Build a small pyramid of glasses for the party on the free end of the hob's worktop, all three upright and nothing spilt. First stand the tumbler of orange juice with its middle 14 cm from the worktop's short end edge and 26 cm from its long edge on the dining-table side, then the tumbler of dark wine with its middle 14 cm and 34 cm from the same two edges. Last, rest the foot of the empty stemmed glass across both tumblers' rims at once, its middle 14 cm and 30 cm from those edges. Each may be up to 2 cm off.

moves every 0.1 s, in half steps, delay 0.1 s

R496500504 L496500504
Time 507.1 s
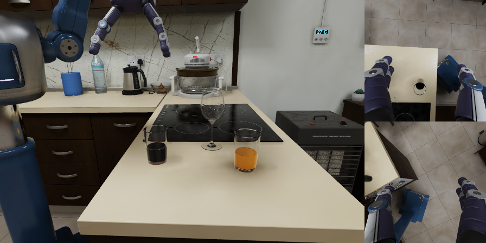C518 R395483288539591488451509413126t500425646i512574647m488574647e316413359 L474497367494591458400497507126t500575645i512426647m488426647e426417457

L500496502
L504496494494496500500
L511496481484492499500
L521494466474484500500
L533492455468478498500
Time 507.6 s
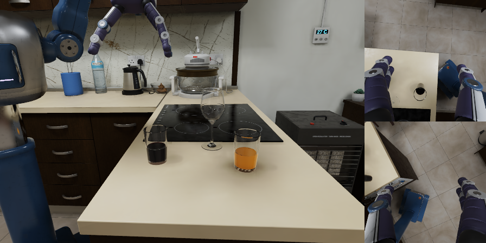C518 R395483288539591488451509413126t500425646i512574647m488574647e316413359 L477496362497586448400498501126t500575645i512426647m488426647e428418457

L548490450462470497500
L567488457460460497500
L584488471460450495500
L600490494461442493500
L614498521467432492500
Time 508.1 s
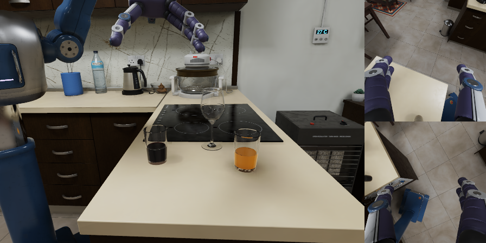C518 R395483288539591488451509413126t500425646i512574647m488574647e316413359 L498494350526562426407496463126t500575645i512426647m488426647e436422457

L618512547478426496500
L610530570488424499500
L595536591498426500500
L576544604504430502500
L555552612510434503500
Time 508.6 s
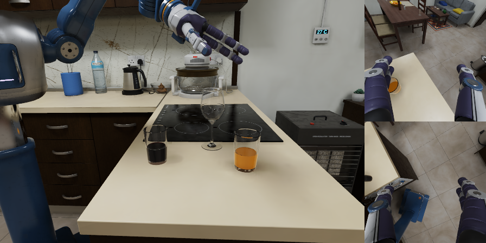C518 R395483288539591488451509413126t500425646i512574647m488574647e316413359 L526503369570555454450491414126t500575645i512426647m488426647e444427458

L532548606514444505500
L517542593515454507500
L508532574512466505500
L502520550508478503500
L498508528
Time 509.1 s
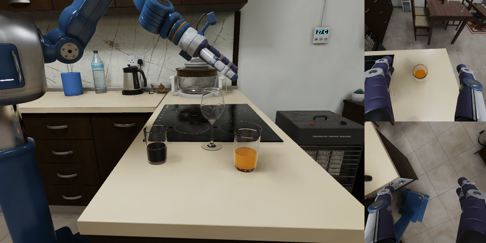C518 R395483288539591488451509413126t500425646i512574647m488574647e316413359 L531514389578561486484499401126t500575645i512426647m488426647e448430459

L497502514
L499498510502498500500
L499498508
Lt500498500i500502500m500502500
L501508508t500488500i500512500m500512500
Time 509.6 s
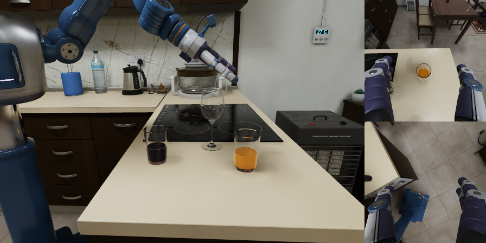C518 R395483288539591488451509413126t500425646i512574647m488574647e316413359 L531514390578561488485500401126t500575646i512427647m488427647e448430458

L503522508t500488500i500512500m500512500
L509544507t500490500i500511500m500511500
R498498502 L513566507t500493500i500504500m500504500
L516582505t500495500i500504500m500504500
L518590505t500501500i500501500m500501500
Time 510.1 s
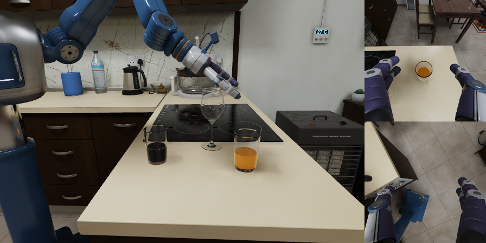C518 R395482288539591488451509413126t500425646i512574647m488574647e316413359 L534528390578562488485500401101t500559646i512441647m488441647e455437452

L518592505t500499501i500506500m500506500
L521592506t500499500i500502500m500502500
L521588506t500495500i500504500m500504500
L518574505t500501499i500500499m500500499
L514560505t500497499i500504500m500504500
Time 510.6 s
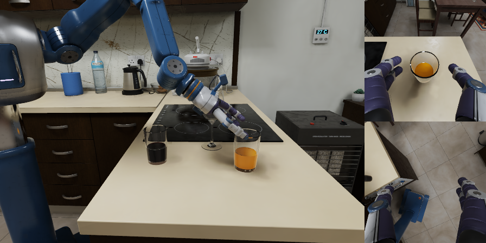C518 R395482288539591488451509413126t500425646i512574647m488574647e316413359 L541553389578562489485500401095t500557646i512445647m488445647e463451439

L510544505t500495499i500505500m500505500
L509528507t500496500i500505500m500505500
L507518508t500497500i500505500m500505500
L505510508t500498500i500504500m500504500
Lt500497500
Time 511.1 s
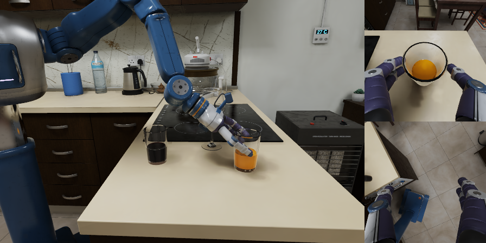C518 R395482288539591488451509413126t500425646i512574647m488574647e316413359 L543562389578562488485500401084t500552646i512452647m488452647e466457434

Lt500497500
Lt500489500i500509500m500509500
Lt500489500i500512500m500512500
Lt500490500i500512500m500512500
Lt500493500i500505500m500501500
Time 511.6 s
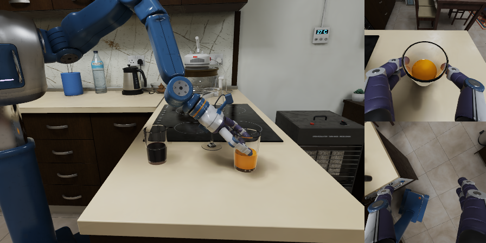C518 R395482288539591488451509413126t500425646i512574647m488574647e316413359 L543562389578562488485500401063t500542646i512461647m488461647e466457434

Lt500496500m500503500
Lt500488498i500508499m500508499
Lt500481496i500515497m500515497
Lt500481496i500516497m500516497
L499494508t500479496i500518497m500518497
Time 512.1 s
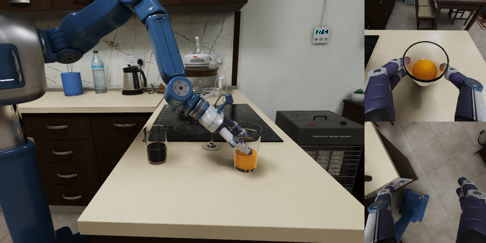C518 R395483288539591488451509413126t500425646i512574647m488574647e316413359 L543562389578562488485500401060t500540645i512462646m488462646e466457434

L499482508
L499468508
L497462508
L495462508
L497476508
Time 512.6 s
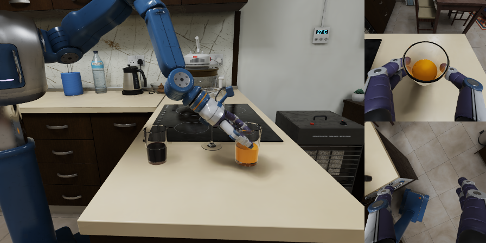C518 R395483288539591488451509413126t500425646i512574647m488574647e316413359 L543555389578562488485500401060t500540645i512463647m488463646e464453437

hold
hold
hold
hold
hold
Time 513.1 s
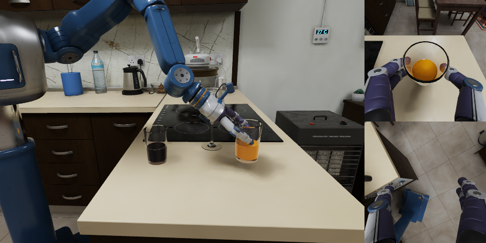C518 R395483287539591488451509413126t500425646i512574647m488574647e316413359 L544554389578562488485500401060t500540645i512463646m488463646e464452438

L495494512
L493492515
hold
hold
hold
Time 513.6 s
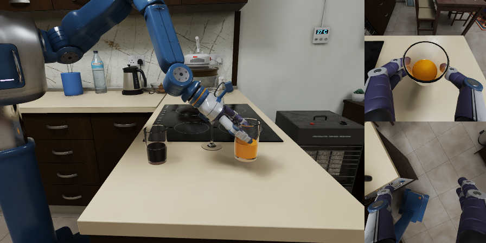C518 R395483288539591488451509413126t500425646i512574647m488574647e316413359 L543554389578562488485500401060t500540645i512463647m488463646e464452439

L490496497
L481496481
L469498460
L459500443
L455502437500502500500
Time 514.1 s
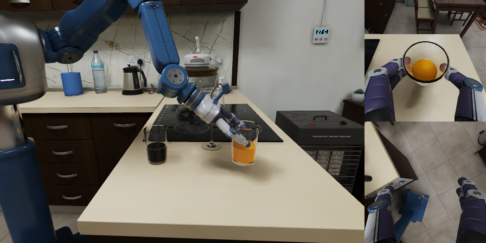C518 R395482288539591487451509413126t500425646i512574647m488574647e316413359 L538554380578562489485500401060t500540645i512463647m488463646e459451427

L457504443
L469510462
L483514483
L492518499
L494520506
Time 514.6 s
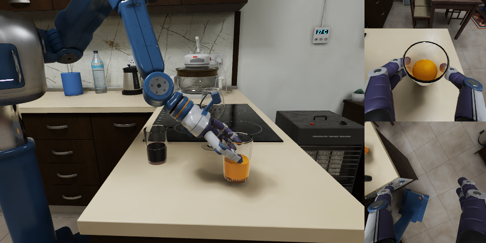C518 R395483288539591488451509413126t500425646i512574647m488574647e316413359 L532558369578562488485500401060t500540645i512463647m488463646e454453414

L497516508
L497512508
hold
L497500508t500484497i500513498m500513498
Lt500495500i500504500m500504500
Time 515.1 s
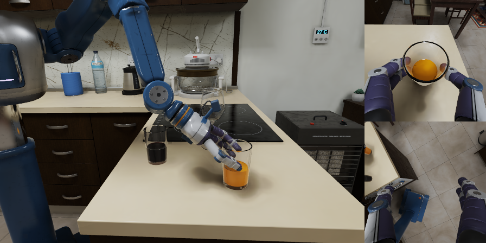C518 R395483287539591488451509413126t500425646i512574647m488574647e316413359 L532562369578562487484500401060t500540645i512463647m488462646e455455413

Lt500501500i500499500m500499500
L496498506502500500500t500503500i500497500m500497500
Lt500504500i500495500m500495500
Lt500509500i500489500m500489500
Lt500507500i500491500m500491500
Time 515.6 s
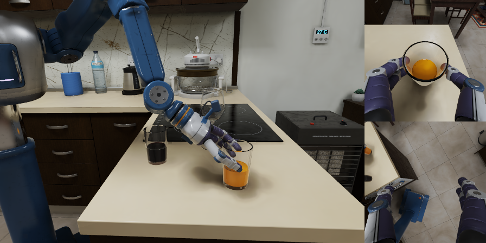C518 R395483288539591488451509413126t500425646i512574647m488574647e316413359 L531561369578562488484500401072t500546646i512456647m488456647e455455412

Lt500504500i500495500m500495500
Lm500499500
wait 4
L498500506
hold
hold
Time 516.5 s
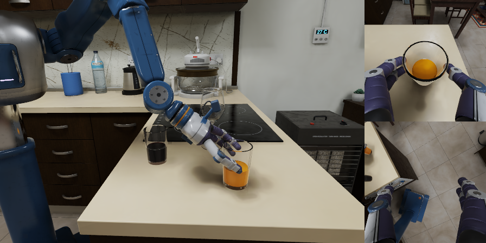C518 R395483288539591488451509413126t500425646i512574647m488574647e316413359 L532562369578562488484500401081t500549646i512451647m488452647e455455412

hold
L493492509t500503500i500497500m500497500
L485482509t500505500i500495500m500495500
L475470510
L465462513t500505500i500495500m500495500
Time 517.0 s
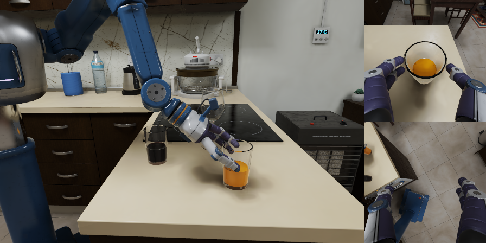C518 R395483288539591488451509413126t500425646i512574647m488574647e316413359 L529558369578562488484500401089t500553646i512448647m488448647e453452413

L457454515500498502500
L449448520500494504500
L438446531501488508500
L425446544499484514500
L420450550499482518500
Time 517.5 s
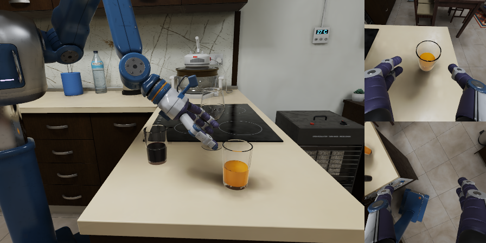C518 R395483287539591488451509413126t500425646i512574647m488574647e316413359 L514545375574566493491499400095t500557646i512445647m488445647e441436417

L418454552500478520500
L416466555500478520500
L412478555500478522500
L410488555502478522500
L412496555502478520500
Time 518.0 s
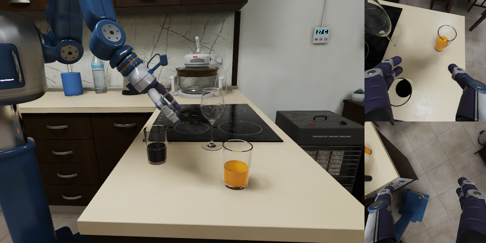C518 R395483288539591488451509413126t500425646i512574647m488574647e316413359 L490537389561579506511498401095t500557646i512445647m488445647e422422423

L414502553499482518500
L421506548499486514500
L441506537501490510500
L460504525501494508500
L481502512
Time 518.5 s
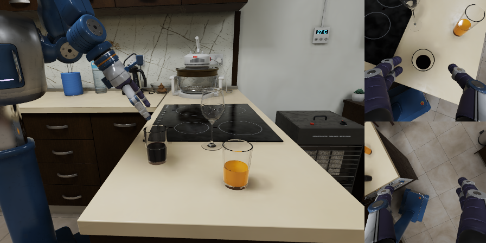C518 R395482288539591488451509413126t500425646i512574647m488574647e316413359 L472538400551585512523500403095t500557646i512445647m488445647e404418421

L494502504
hold
L498500502
L498500502
L500510504
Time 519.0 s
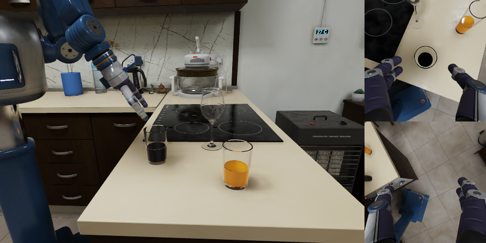C518 R395483288539591488451509413126t500425646i512574647m488574647e316413359 L471538400550586512523501403095t500557646i512445647m488445647e404418421

L504524504
L515544507
L521560508
L521566510
L519560511t500495500i500504500m500504500
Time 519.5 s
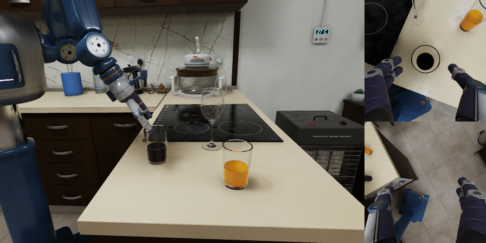C518 R395483288539591488451509413126t500425646i512574647m488574647e316413359 L475551401549586513524501403095t500557646i512445647m488445647e422424418

L515546509
L509536509t500494500i500504500m500505500
L505526508t500497500i500504500m500505500
L502518506i500504500m500505500
L500510506t500499500i500504500m500503500
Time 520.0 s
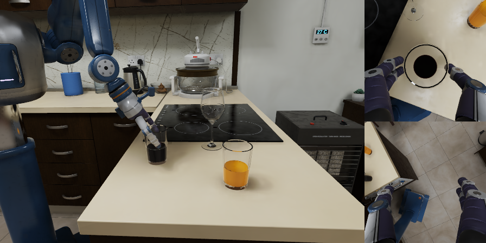C518 R395483288539591488451509413126t500425646i512574647m488574647e316413359 L479561402550586512523500403083t500551646i512450647m488451647e434431416

Lt500498500
Lm500503500
Lt500493500i500506500m500507500
Lt500491500i500510500m500510500
Lt500490500i500511500m500512500
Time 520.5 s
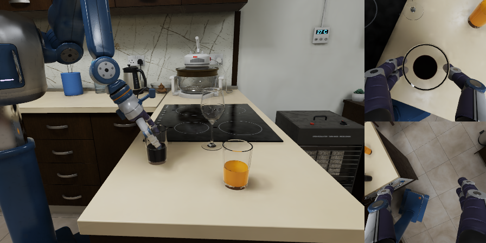C518 R395483288539591488451509413126t500425646i512574647m488574647e316413359 L479561402550586512523500403069t500544646i512457647m488458647e435432416

Lt500492500i500511500m500510500
Lt500502500i500505500m500501500
Lt500495499i500503499m500504499
Lt500486497i500508498m500509498
Lt500478495i500514497m500515497
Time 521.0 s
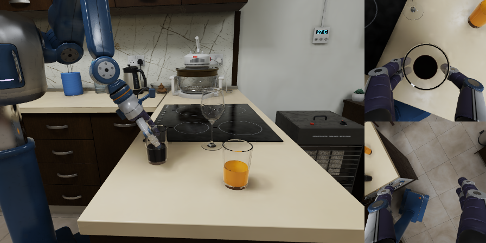C518 R395483288539591488451509413126t500425646i512574647m488574647e316413359 L479561402550586512523500403061t500541645i512463647m488463646e435432416

L496498506t500479496
L496486506t500478496i500516497m500517497
L496474506
L496464506t500479496
L496462506
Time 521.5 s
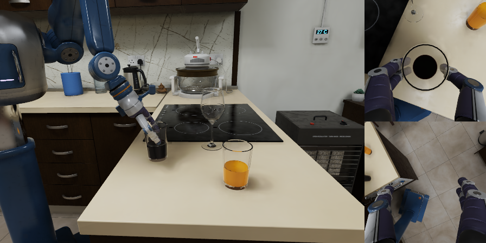C518 R395483288539591488451509413126t500425646i512574647m488574647e316413359 L479556402550586512523500403059t500540645i512463646m488464646e432428420

L496476504
hold
hold
L498500506
L498500506
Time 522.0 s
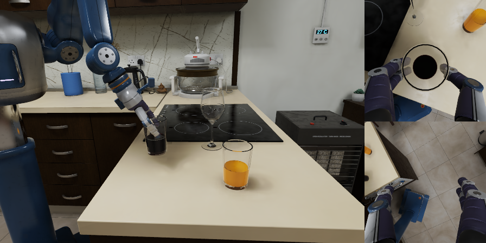C518 R395483287539591488451509413126t500425646i512574647m488574647e316413359 L479553402550586512523501403059t500540645i512463646m488464646e430426422

L506498498
L517498487500504498500
L534498471500512500500
L551500456500520500500
L564502447500528500500
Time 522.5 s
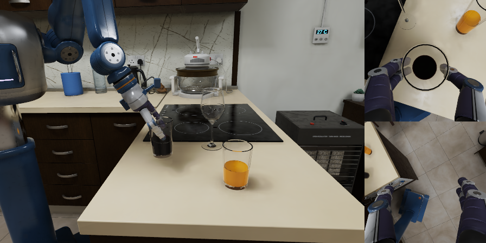C518 R395483288539591488451509413126t500425646i512574647m488574647e316413359 L487553394550586508515501401059t500540645i512463646m488464646e435429422

L570500440500534500500
L571500438498536498500
L569502438498534498500
L560504447500526500500
L547504456500518498500
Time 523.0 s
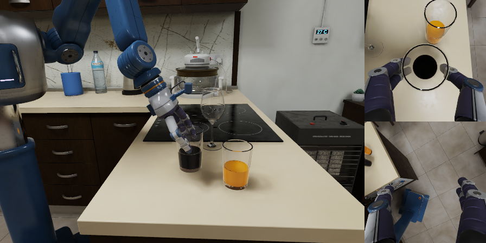C518 R395483288539591488451509413126t500425646i512574647m488574647e316413359 L507555376550586493485501401059t500540645i512463646m488464646e446437422

L530508472498510498500
L513512489
L502516500
L494520506
L495518508
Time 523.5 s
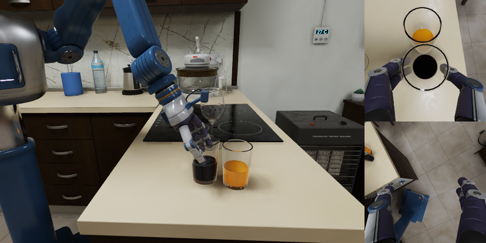C518 R395483288539591488451509413126t500425646i512574647m488574647e316413359 L513558371550586491481500402059t500540645i512463646m488464646e449442419

L495514510
L493508511
L493504511t500484498i500513498m500513498
Lt500495500i500504500m500504500
Lt500501500i500499500m500499500
